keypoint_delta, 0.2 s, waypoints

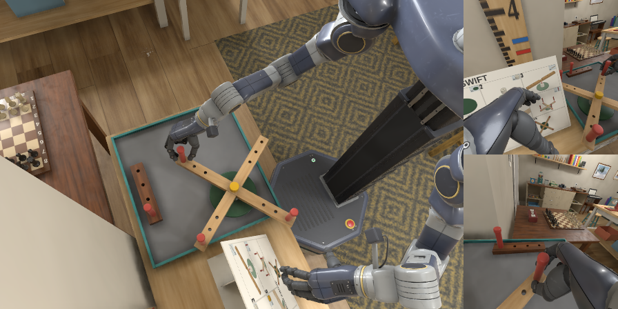R -111 885 369, -7 90 -44, -100 -3 9, 27, tips 15 26 124, 24 68 125, 7 68 126, -10 41 64, -22 39 58. L 208 775 60, -19 88 43, 91 0 41, 96, tips 15 12 123, 21 -106 124, 4 -106 125, -13 -107 122, -28 -104 102. Base. Camera 985, 4 92 39, 100 -4 0

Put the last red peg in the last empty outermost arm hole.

R500499500495501499504501499t500500500i500500500m500500500r500499502l501500502 L499500500501501499501501499 B500500500
